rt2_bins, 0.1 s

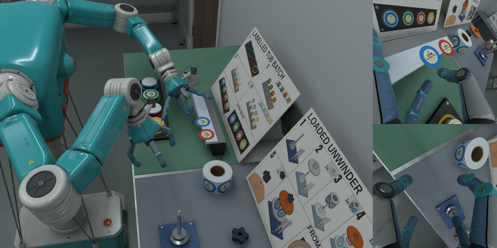R 384 -349 157, 31 -6 -95, 29 -95 15, 93, tips 0 -53 123, 53 0 123, 0 53 123, -53 0 123. L 529 -92 81, 35 -79 -50, 12 -49 86, 16, tips 0 15 123, 97 0 108, 0 -15 123, -96 0 109. Base. Camera 332 -1064 883, 14 74 -66, 98 -18 2

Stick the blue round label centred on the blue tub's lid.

0 128 128 128 128 128 128 67 128 128 128 128 128 128 128 128 128 128 128 128 129 127 127 128 128 128 222 128 128 128 128 128 128 128 128 128 128 128 128 128 128 128
